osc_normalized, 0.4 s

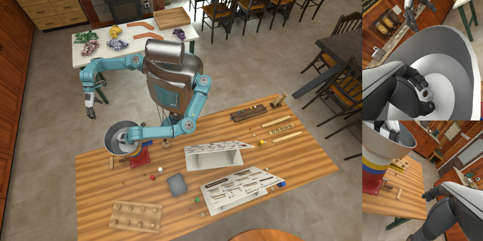R 470 -328 337, 0 0 -100, 97 26 0, 96, tips 16 -13 122, 23 105 125, 7 107 125. L 563 -41 287, 1 -2 -100, -25 97 -2, 34, tips 15 -22 124, 24 -71 126, 7 -71 125. Base. Camera 763 435 1233, -44 -23 -87, -43 90 -2

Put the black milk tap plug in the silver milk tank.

[-0.006, 0.035, 0.012, 0.000, 0.000, 0.014, -1.00, -0.001, 0.027, 0.007, -0.002, -0.016, 0.002, 0.000, -0.009, 0.000, 0.000, 0.000, 0.044, 0.000, 0.000, 0.014, 0.28, 0.000, 0.000, 0.000, 0.000, 0.000, 0.000, 0.000, 0.000, 0.000, 0.000, 0.000, 0.000]
